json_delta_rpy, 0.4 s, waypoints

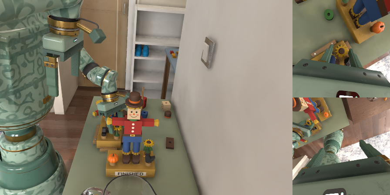R 361 -243 394, -9 0 -100, 0 -100 0, 110. L 441 -10 90, 25 -19 -95, -55 -84 2, 48. Base. Camera 604 -717 635, -7 88 -48, 99 12 8

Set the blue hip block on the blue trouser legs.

{"right": {"position": {"x": 0.6, "y": 0.5, "z": -0.6}, "rotation": {"roll": 0.0, "pitch": -0.4, "yaw": 0.0}}, "left": {"position": {"x": -0.2, "y": 2.0, "z": 6.0}, "grip": 0.45}, "base": {"forward": 0.1, "left": 0.3, "turn_left": 0.0}}
